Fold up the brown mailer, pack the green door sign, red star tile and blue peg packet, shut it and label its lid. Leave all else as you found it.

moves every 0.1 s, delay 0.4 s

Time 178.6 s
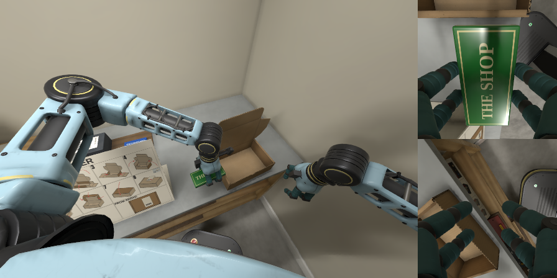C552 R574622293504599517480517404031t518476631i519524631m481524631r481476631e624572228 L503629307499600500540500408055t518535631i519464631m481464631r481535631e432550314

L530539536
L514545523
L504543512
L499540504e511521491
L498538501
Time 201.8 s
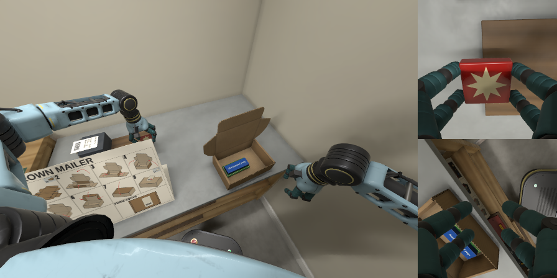C552 R574621293504599517480517404031t518476631i519524631m481524631r481476631e624571228 L428633354500600500406500467050t518531631i519466631m481467631r481533631e392553291

L555492454500498499500e513494509
L543494441e505496503
L533494432
L529495428
L529496428
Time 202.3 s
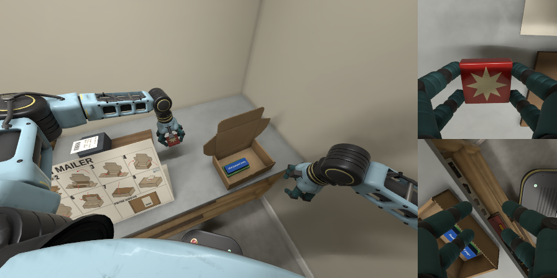C552 R574621293504599517480517404031t518476631i519524631m481524631r481476631e624571228 L460630349500600500408500462050t518531631i519466631m481467631r481533631e404552302

L534497433
L547499449e538502521
L560502467e558502527
L570504486499500500500
L574505500
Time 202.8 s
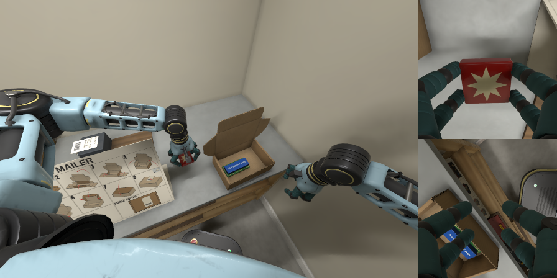C552 R574621293504599517480517404031t518476631i519524631m481524631r481476631e624571228 L477628321500600501408501461050t518531631i519466631m481467631r481533631e406551304

L571507516
L567508530
L561509542
L556511546e557514493
L544525543e551517490
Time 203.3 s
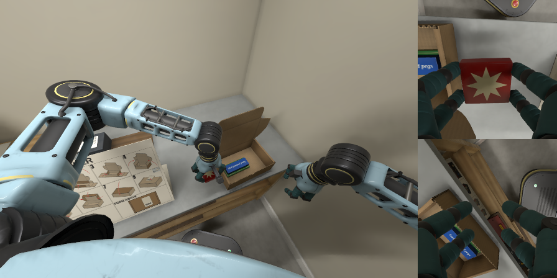C552 R574621293504599517480517404031t518476631i519524631m481524631r481476631e624572228 L503628307499600500408499460050t518531631i519466631m481467631r481533631e431553314

L530539536
L514544523
L504537512
L499526504
L498516501
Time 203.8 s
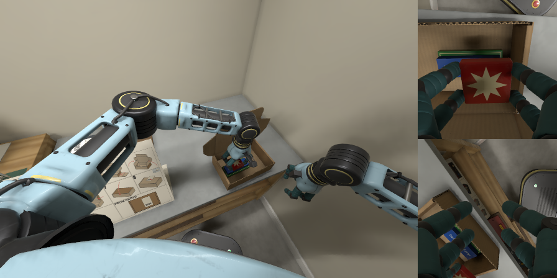C552 R574621293504598517480517404031t518476631i519524631m481524631r481476631e624572228 L531635323499600499408498460050t518531631i519466631m481467631r481533631e458560312

L498510500
L498508500
hold
L498502500
hold
